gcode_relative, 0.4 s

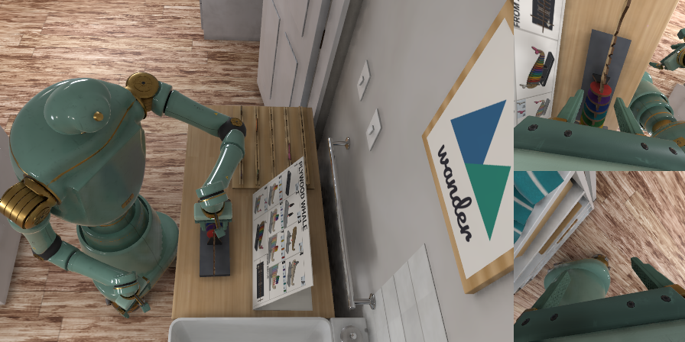R 320 -221 610, 0 0 -100, 0 -100 0, 110. L 482 53 938, 0 0 -100, -82 -57 0, 56. Base. Camera 842 -410 2200, -24 48 -85, 85 52 5

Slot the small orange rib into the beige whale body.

T2 G91 G1 X-25.4 Y91.3 Z16.1 A0.1 B-0.2 C16.2 S53.5
